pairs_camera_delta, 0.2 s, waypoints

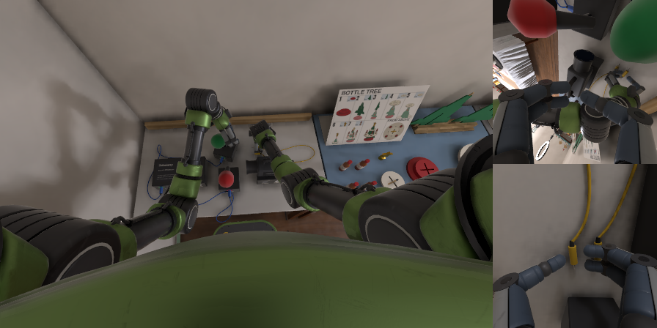R 59 -94 1079, 1 49 87, 4 87 -49, 23, tips 0 -21 130, 12 20 130, -12 20 130. L -44 -90 799, 44 65 61, -11 -64 76, 13, tips 0 16 129, 12 -14 130, -12 -15 130. Base. Camera 984, 0 -37 -93

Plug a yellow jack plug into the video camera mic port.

R: position x=+0 y=+5 z=+12 rotation rx=+0.1 ry=+0.0 rz=+0.0 grip=+1 thumb thumb_x=+0 thumb_y=+0 thumb_z=+0 index index_x=+0 index_y=+0 index_z=+0 middle middle_x=+0 middle_y=+0 middle_z=+0 | L: position x=+0 y=+0 z=+0 grip=+1 thumb thumb_x=+0 thumb_y=+0 thumb_z=+0 index index_x=+0 index_y=+0 index_z=+0 middle middle_x=+0 middle_y=+0 middle_z=+0 | base forward=+0 left=+0 turn_left=+0.0
